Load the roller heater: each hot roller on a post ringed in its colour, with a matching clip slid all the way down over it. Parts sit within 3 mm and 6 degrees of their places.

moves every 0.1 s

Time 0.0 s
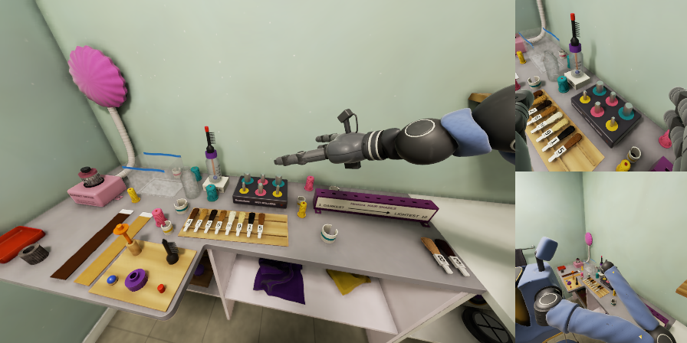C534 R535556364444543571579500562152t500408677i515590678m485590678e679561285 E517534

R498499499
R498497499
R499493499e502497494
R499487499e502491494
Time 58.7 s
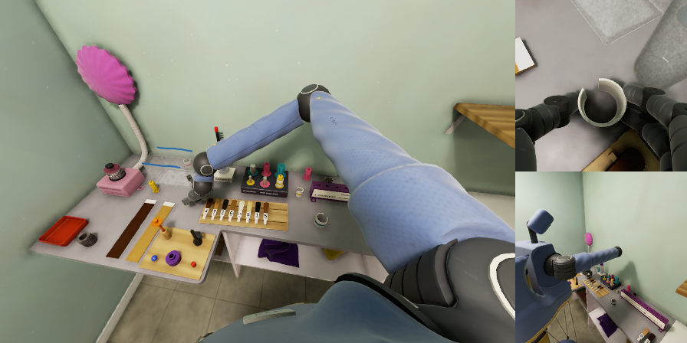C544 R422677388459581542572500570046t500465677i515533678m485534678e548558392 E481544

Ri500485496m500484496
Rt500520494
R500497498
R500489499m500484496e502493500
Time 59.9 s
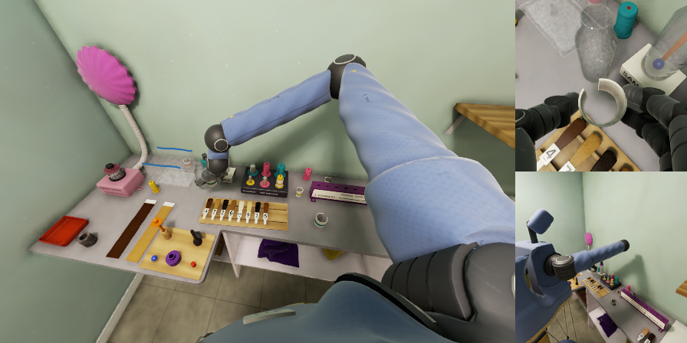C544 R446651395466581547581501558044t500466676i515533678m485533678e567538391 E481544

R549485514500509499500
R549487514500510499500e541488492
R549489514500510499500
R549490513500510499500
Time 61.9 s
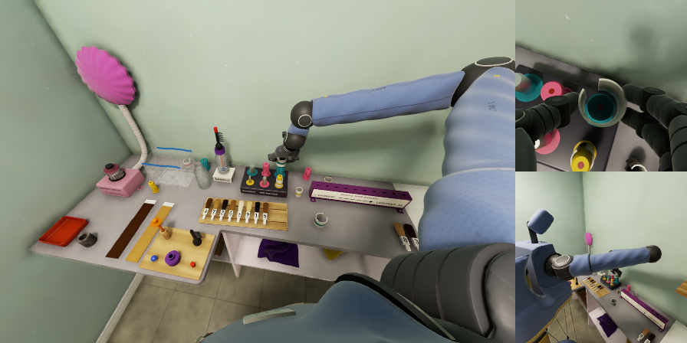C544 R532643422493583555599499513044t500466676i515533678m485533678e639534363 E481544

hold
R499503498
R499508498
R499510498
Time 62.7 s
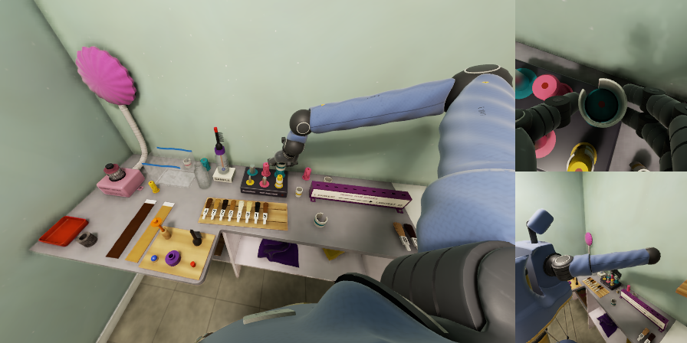C544 R532650422494583555599499513044t500467676i515533678m485533678e638538364 E481544

R499523498
R500524498e502512499
R500523498e501510500
R500519498
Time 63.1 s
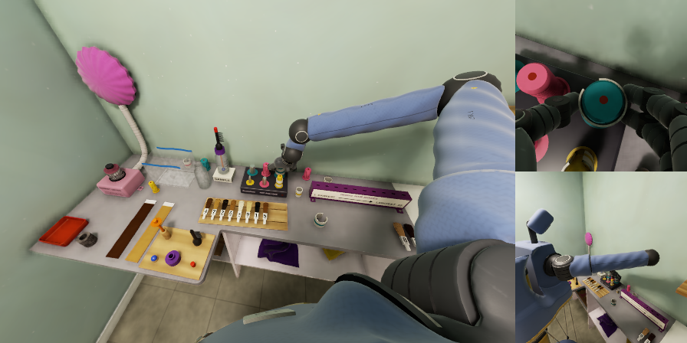C544 R531660422494583555599499513044t500467676i515533678m485533678e637542365 E481544

R500515498
hold
hold
R500501498
hold
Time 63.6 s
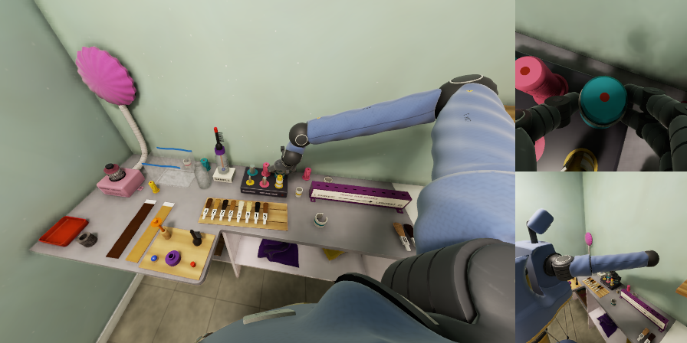C544 R532662422493583555599500513044t500467676i515533678m485533678e637544366 E481544

Rt500515496i500488497m500488497
Rt500505499i500496499m500496499
R499500498t500499500i500501500m500501500
Rt500498500i500502500m500502500
Rt500497500i500503500m500503500
Rt500496500i500504500m500504500
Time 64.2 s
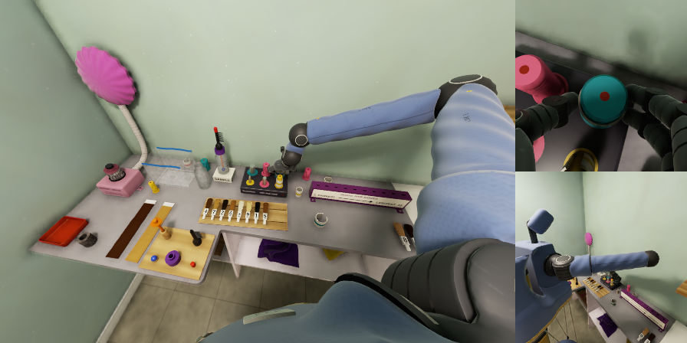C544 R531663422493583555599499513050t500463676i515536678m485536678e637544365 E481544

Rt500489500i500509500m500509500
Rt500491500
R500496498
R500489499
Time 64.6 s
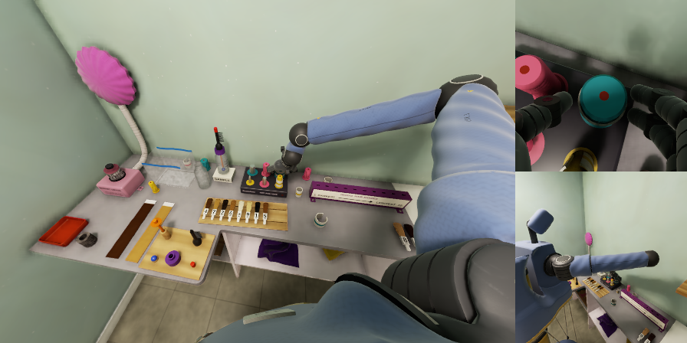C544 R532663421493583555599499513067t500455676i515543678m485544678e637544365 E481544

R499481499
R500469498
R504461498499500500500
R516464498497499500500e523486480
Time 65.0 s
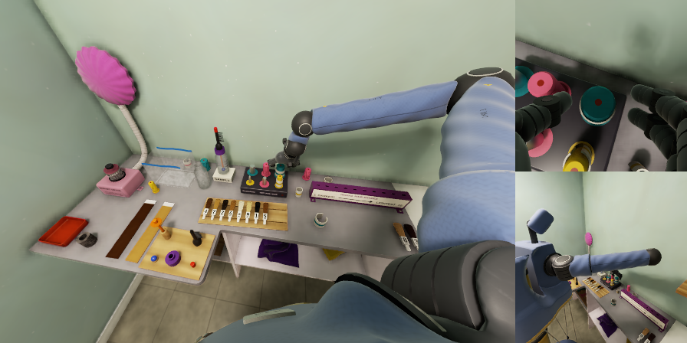C544 R533649421493584554599500513068t500454676i515544678m485544678e640540363 E481544

R530473496494497499500
R542485495492496498500
R548495495491496498500
R550502495489496498500
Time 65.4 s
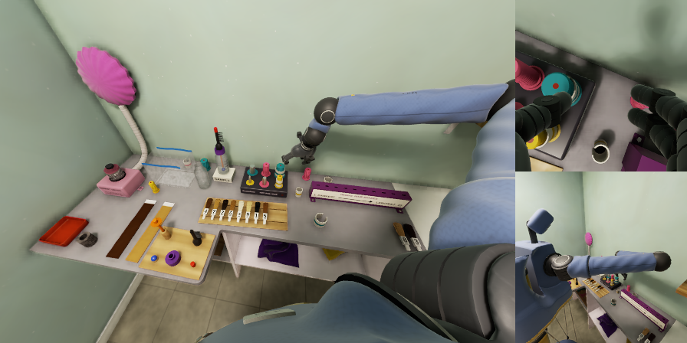C544 R552645420492590543598500519068t500454676i515544678m485544678e655539349 E481544

R550505495489495498500e529507467
R549507496489495497500
R549509495489495497500
R550510494488495496500
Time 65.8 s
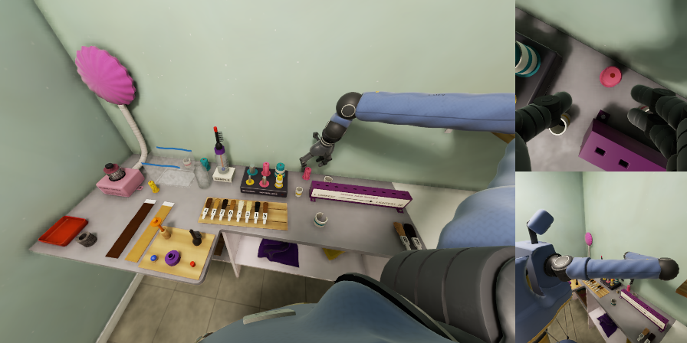C544 R571647418492595530597500526068t500454676i515544678m485544678e666541336 E481544

R549512494489495496500
R547515495490496497500
R544519495491496497500e506503491
R536524496493497497500e502502497
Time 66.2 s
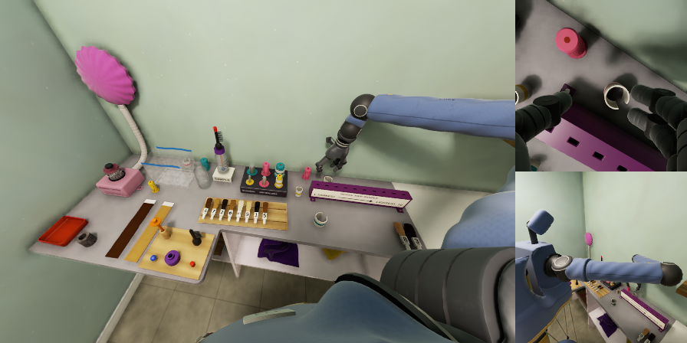C544 R594656416494599513594501534068t500454676i515544678m485544678e671544329 E481544

R525527497496498497500
R513525497498499498500
R504517498
R500508498500500499500
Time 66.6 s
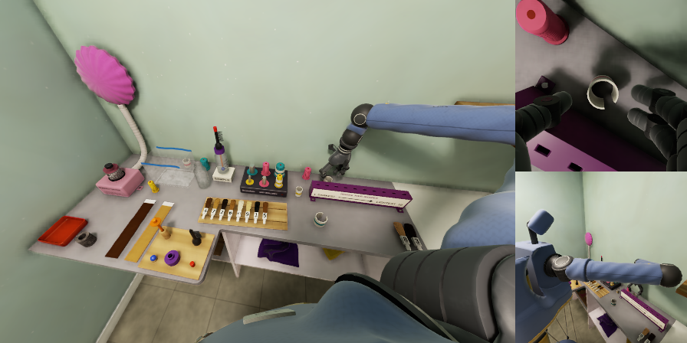C544 R599665415496599510594501535068t500454676i515544678m485544678e671546330 E481544

hold
hold
hold
R499504500t500505500i500495500m500495500
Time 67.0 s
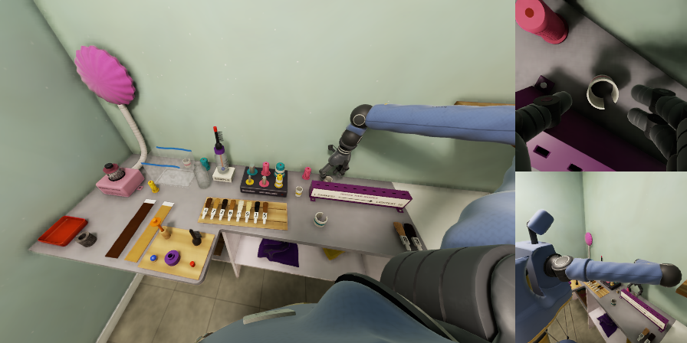C544 R599666415496599510594500535068t500454676i515544678m485544678e670546330 E481544

R499510502
R499514502i500495500m500495500
R499515500t500504500i500495500m500495500
R499512498t500504500i500495500m500495500
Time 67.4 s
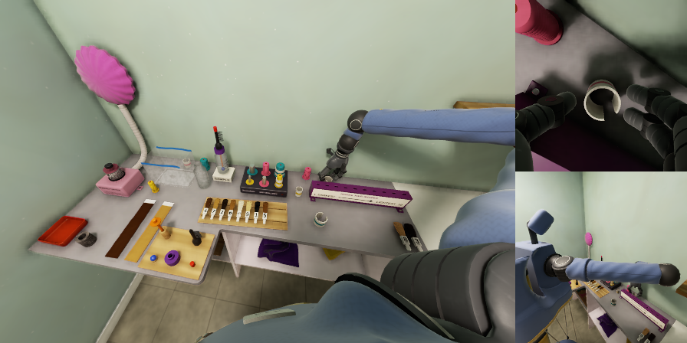C544 R599673416496599509594500535056t500460676i515538678m485538678e669547332 E481544

R499507498t500504500i500495500m500495500
R499502498t500504500i500495500m500495500
Rt500504500i500495500m500495500
Rt500504500i500495500m500495500
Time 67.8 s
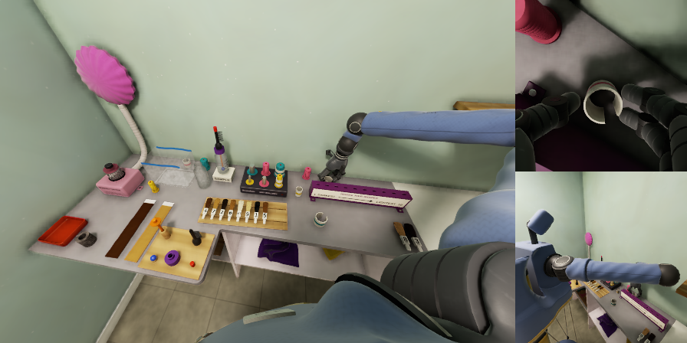C544 R599674416496599510594500535045t500465676i515532678m485532678e669547333 E481544

Rt500504500i500495500m500495500
Rt500504500i500495500m500495500
Rt500504500i500495500m500495500
Rt500501500i500495500m500495500
Rt500503499i500498499m500498499
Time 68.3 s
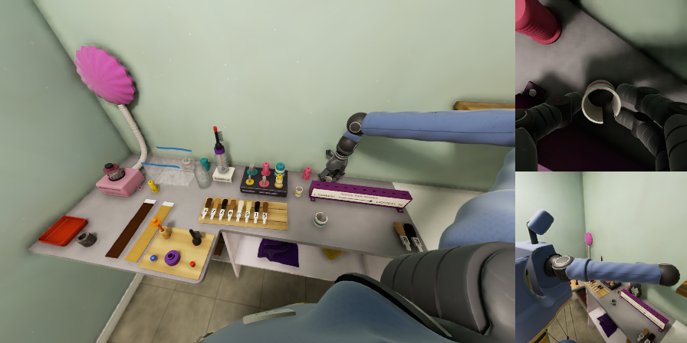C544 R599674416496599510594500535037t500467677i515527678m485527678e669547333 E481544

Rt500511497i500493498m500493498
R499499499t500519494i500488496m500488496
Rt500520494i500486496m500486496
Ri500485495m500484495
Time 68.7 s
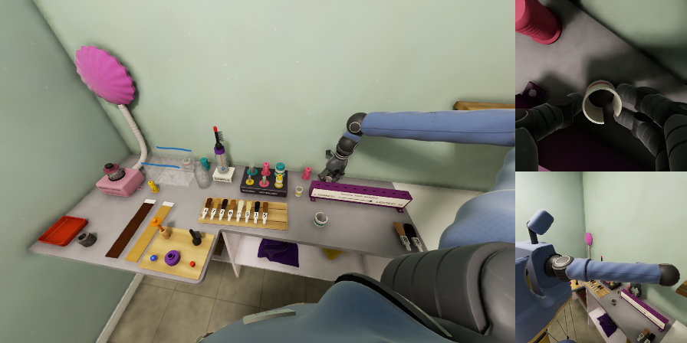C544 R599675416496599510594500535034t500470676i515526678m485527678e669547333 E481544

R499497499
R499489499
R499479498t500516495i500487496m500486496
R495466497500498500500t500512497i500490498m500489497
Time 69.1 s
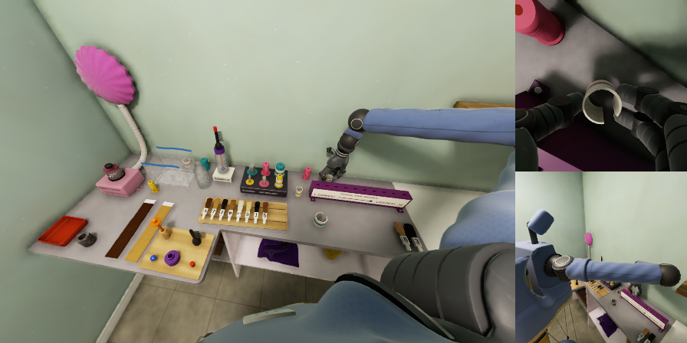C544 R599669416496599510594500535034t500470676i515526678m485527678e669547332 E481544

R490456497500496500500
R481454495500495500500t500515496i500488497m500487497e499488501
R472457494500494499500t500517495i500487496m500486496e493485509
R462464492500493499500t500519493i500485495m500484495e489486515
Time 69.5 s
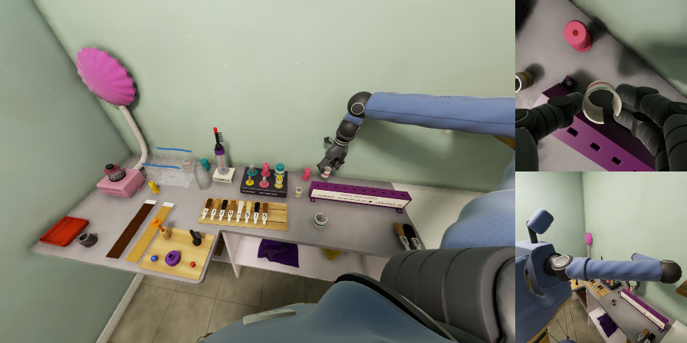C544 R589652414496599510590499543034t500470676i515526678m485527678e669543332 E481544

R456473490499493500500t500519494e485488519
R453479490499492500500
R452484490499492500500
R450486492500492500500t500516495i500487496m500486496
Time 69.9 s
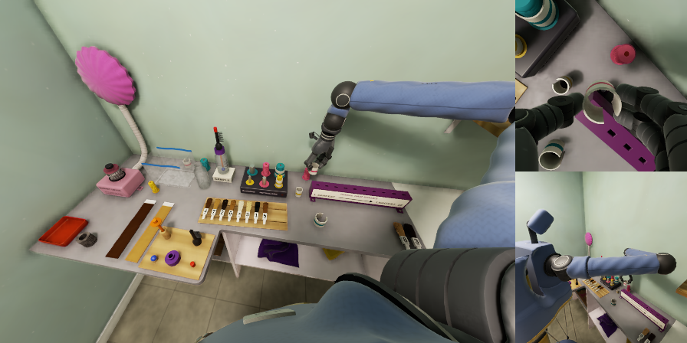C544 R569643410495599509585499553034t500470676i515526678m485527678e662537341 E481544

R450486495500491500500t500513496i500489497m500488497e473486528
R449486500500491500500i500490497m500489497e469484530
R449486504500492500500e467486530
R450487508499492500500e467489529
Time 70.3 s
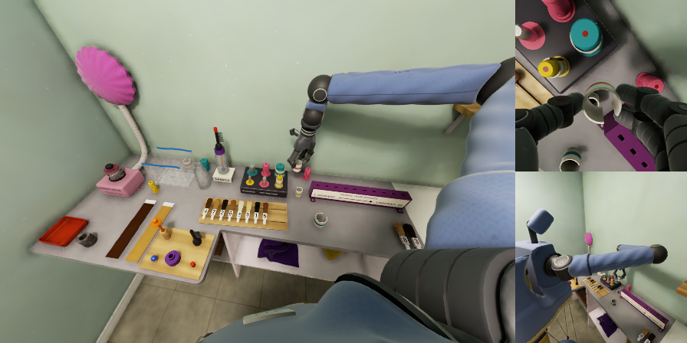C544 R548638411495599509577499563034t500470676i515526678m485527678e648530354 E481544

R452486512500492501500e463489528
R452486516500492501500e461480526
R454487518500493500500e458474524
R453490519501493500500i500489497m500488496e456481524
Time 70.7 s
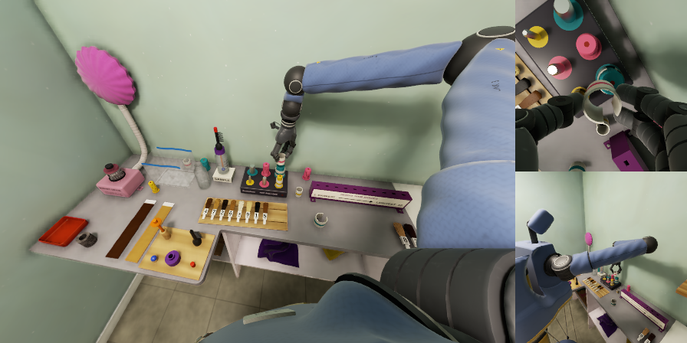C544 R530634417494600507570499571034t500470676i515526678m485527678e629521366 E481544

R455496519501494500500i500490497e461492522
R463506516500495501500i500489497
R473515512500497501500t500516495i500488496m500487496
R485518506501498500500t500518494i500486495m500485495
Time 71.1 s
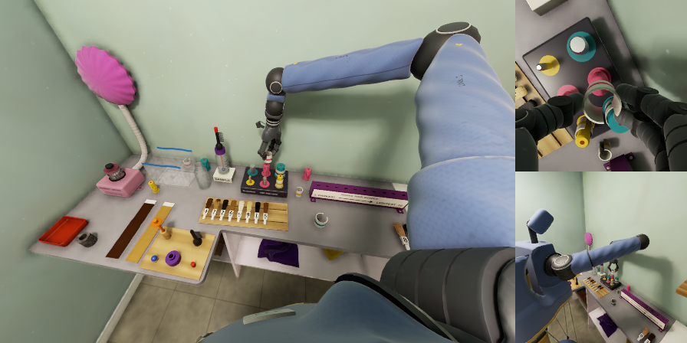C544 R514637424493600506565500576034t500470676i515526678m485527678e614520375 E481544

R495514501t500519494i500485495m500484495
R499507498
Rt500513496i500490497m500489497
hold
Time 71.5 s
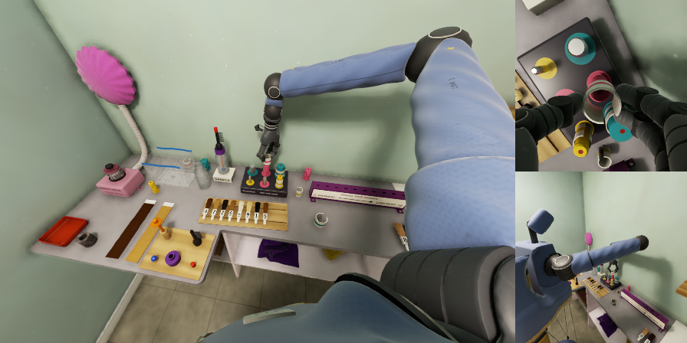C544 R513641425493600507564499577034t500470676i515526678m485527678e612522376 E481544

hold
R498504499
R498509499499500500500
R499511498
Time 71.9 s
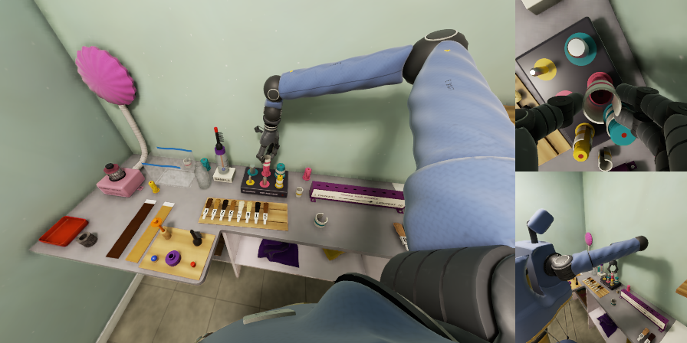C544 R512644425493600506564499577034t500470676i515526678m485527678e612523377 E481544

R499511498
R500512498
R500514498t500514496m500488496
R500520498t500516495i500488496m500487496
